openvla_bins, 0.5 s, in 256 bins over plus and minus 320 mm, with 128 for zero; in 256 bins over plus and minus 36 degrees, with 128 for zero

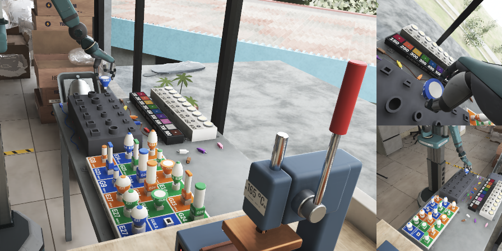R -373 -217 1715, -9 90 42, 95 -5 31, 31, tips 15 13 125, 15 75 125, 6 44 64. Base. Camera 787, 10 -90 -42

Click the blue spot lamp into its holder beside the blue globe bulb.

124 126 129 129 126 128 44 128 128 128 128 128 128 128 128 128 128 128 128
